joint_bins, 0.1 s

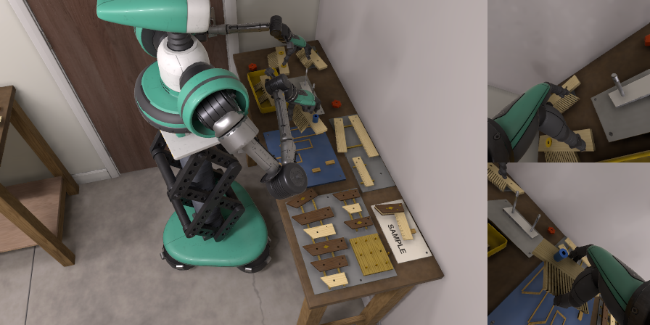R joints 29 45 -51 137 14 -96 63, 379 -124 995, 4 -5 -100, 100 -5 4, 83, tips 15 -2 124, 23 96 125, 6 96 125, -10 43 56, -22 42 51. L joints 38 39 -43 91 32 -65 29, 568 215 929, 0 6 -100, -99 11 0, 96, tips 15 12 123, 24 -104 125, 7 -106 126, -10 -40 66, -21 -39 59. Torso joints 363. Base. Camera -215 -915 2033, 23 54 -81, 89 -45 -4

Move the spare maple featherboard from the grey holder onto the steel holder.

128 128 128 128 128 128 128 180 128 128 128 128 128 128 128 128 128 128 128 128 128 128 128 137 119 128 105 130 135 120 255 128 128 128 128 128 128 128 128 128 128 128 128 128 128 128 128 128 128 128
